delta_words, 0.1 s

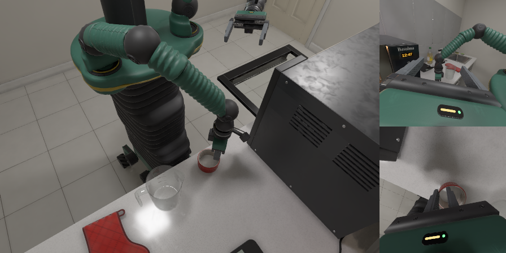R 126 813 483, 0 100 0, -25 0 -97, 23. L 198 474 749, -32 7 -94, -93 13 33, 110. Camera 871, 2 80 61, 100 -2 0

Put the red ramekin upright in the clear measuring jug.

R left 3 up 6 near 2 tipaway 0 open 1 L near 1 tipaway 0
